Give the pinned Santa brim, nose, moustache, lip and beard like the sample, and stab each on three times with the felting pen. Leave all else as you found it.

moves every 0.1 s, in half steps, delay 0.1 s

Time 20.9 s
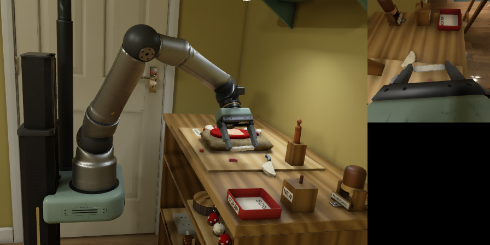C514 R555583506533573440412500452085e472509484

R523490587500434500500
R521490586500436500500
R519490588502436501500
R518492590502434501500
R518492590500434500500e516526463
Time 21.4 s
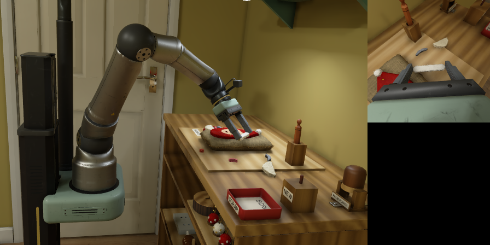C514 R560580531562573470457499410085e471510480

R516490589501436498500e525534462
R515490586502438501500e528536463
R510492574502446501500e529534469
R508494561502456501500e526530477
R505496544501468498500e522524484
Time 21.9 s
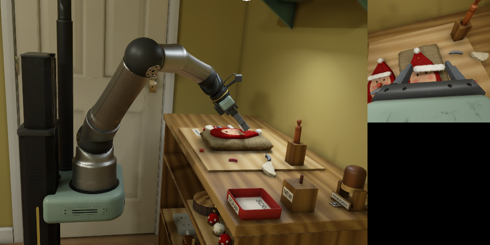C514 R563578551568573504506500400085e477517473

R504498526501480498500e514516490
R502498513500490500500
hold
hold
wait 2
R502514501
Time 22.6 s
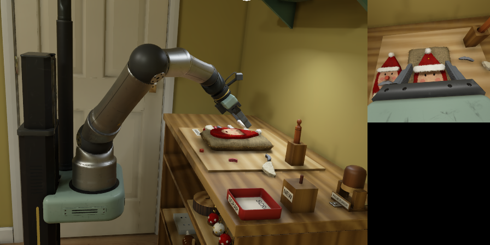C514 R564577556568573513519500402085e480521471

R506526502502498501500
R504526501
R500522500500500500500
R500514500
R502508501500500500508
